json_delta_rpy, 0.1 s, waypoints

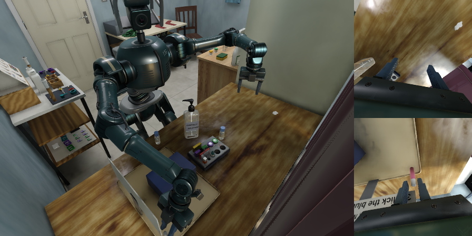R 602 -402 78, -1 -43 -90, 100 -3 0, 24. L 476 297 233, 0 0 -100, 88 47 0, 78. Base. Camera 799 -509 744, -56 52 -65, 71 71 -5

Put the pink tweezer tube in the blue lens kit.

{"right": {"position": {"x": 0.4, "y": -0.6, "z": -1.6}, "rotation": {"roll": 0.2, "pitch": 0.0, "yaw": -0.5}, "grip": 0.19}, "left": {"position": {"x": 0.0, "y": -0.2, "z": 0.1}}, "base": {"forward": 0.6, "left": -0.7, "turn_left": 0.0}}
